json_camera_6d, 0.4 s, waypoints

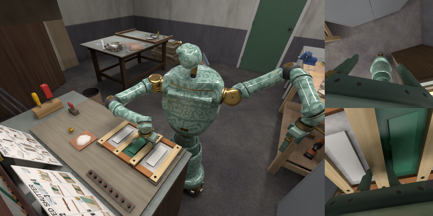R -70 218 977, 11 67 73, -82 -35 45, 39. L 620 182 782, -2 80 61, -91 24 -34, 110. Base. Camera 827, 1 -80 -61
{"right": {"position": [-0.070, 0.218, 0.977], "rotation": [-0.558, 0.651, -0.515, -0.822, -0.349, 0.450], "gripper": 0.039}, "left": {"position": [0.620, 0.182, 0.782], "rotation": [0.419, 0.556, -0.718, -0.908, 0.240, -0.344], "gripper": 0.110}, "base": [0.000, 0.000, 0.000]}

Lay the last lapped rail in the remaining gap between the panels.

{"right": {"position": [-0.068, 0.224, 0.984], "rotation": [-0.558, 0.657, -0.508, -0.822, -0.351, 0.448], "gripper": 0.030}, "left": {"position": [0.620, 0.182, 0.782], "rotation": [0.419, 0.556, -0.717, -0.908, 0.240, -0.344], "gripper": 0.110}, "base": [0.000, 0.000, 0.000]}
